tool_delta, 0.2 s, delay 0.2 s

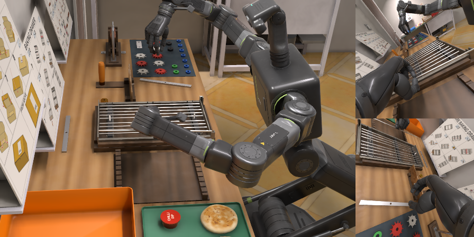R -36 831 1793, 0 100 0, -54 0 -84, 22, tips 15 28 124, 24 65 125, 6 65 125, -10 40 66, -21 40 59. L -27 898 1313, 12 94 33, 11 32 -94, 0, tips 18 -37 106, 19 -52 108, 7 -44 64, -9 -41 57, -21 -41 52. Base. Camera 1803, 3 54 84, 100 -5 0

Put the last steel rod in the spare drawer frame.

R499500500500500500501t500500500m500500500r500500499l500500499 L498468514469498495501t500496498i501504497m500500499r499498499l500499500 B500500500
